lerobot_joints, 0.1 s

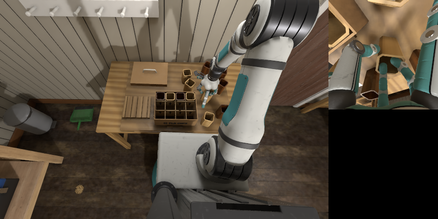R joints 8 36 118 0 26 78, 507 -60 111, 0 0 -100, 7 -100 0, 32, tips 0 -24 147, 109 -35 133, 14 20 147, -14 19 146, -112 -37 130. Torso joints 759. Base. Camera 3 189 903, 42 2 -91, 4 -100 0
{"j1.pos": 7.7, "j2.pos": 35.7, "j3.pos": 118.2, "j4.pos": 0.1, "j5.pos": 26.1, "j6.pos": 77.9, "grip.pos": 20, "thumb_x.pos": 0.0, "thumb_y.pos": -24.1, "thumb_z.pos": 146.6, "index_x.pos": 108.7, "index_y.pos": -34.9, "index_z.pos": 133.0, "middle_x.pos": 14.0, "middle_y.pos": 19.7, "middle_z.pos": 146.5, "ring_x.pos": -14.1, "ring_y.pos": 19.4, "ring_z.pos": 146.3, "little_x.pos": -112.5, "little_y.pos": -36.6, "little_z.pos": 129.5, "t1.pos": 758.8, "forward.pos": 0.0, "left.pos": 0.0, "turn_left.pos": 0.0}

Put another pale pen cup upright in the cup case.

{"j1.pos": 7.7, "j2.pos": 35.7, "j3.pos": 118.3, "j4.pos": 0.2, "j5.pos": 26.0, "j6.pos": 77.9, "grip.pos": 19, "thumb_x.pos": 0.0, "thumb_y.pos": -22.1, "thumb_z.pos": 146.6, "index_x.pos": 112.5, "index_y.pos": -36.5, "index_z.pos": 128.7, "middle_x.pos": 12.9, "middle_y.pos": 18.7, "middle_z.pos": 146.5, "ring_x.pos": -13.1, "ring_y.pos": 18.4, "ring_z.pos": 146.3, "little_x.pos": -111.5, "little_y.pos": -36.4, "little_z.pos": 130.2, "t1.pos": 758.8, "forward.pos": 0.0, "left.pos": -0.2, "turn_left.pos": 0.0}
